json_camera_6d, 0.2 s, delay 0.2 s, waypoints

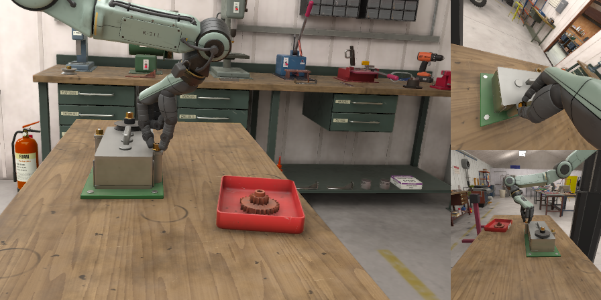R -153 -20 1022, -6 96 26, -85 -18 49, 3, tips 19 40 149, 21 72 151, 8 52 90, -14 49 79. Base. Camera 364, 6 -96 -26
{"arm": {"position": [-0.153, -0.020, 1.022], "rotation": [-0.523, 0.193, -0.830, -0.850, -0.184, 0.493], "gripper": 0.003, "thumb": [0.019, 0.040, 0.149], "index": [0.021, 0.072, 0.151], "middle": [0.008, 0.052, 0.090], "ring": [-0.014, 0.049, 0.079]}, "base": [0.000, 0.000, 0.000]}

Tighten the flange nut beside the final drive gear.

{"arm": {"position": [-0.153, -0.018, 1.022], "rotation": [-0.886, 0.076, -0.458, -0.461, -0.259, 0.849], "gripper": 0.000, "thumb": [0.021, 0.052, 0.145], "index": [0.023, 0.060, 0.146], "middle": [0.008, 0.052, 0.085], "ring": [-0.014, 0.049, 0.075]}, "base": [0.000, 0.000, 0.000]}
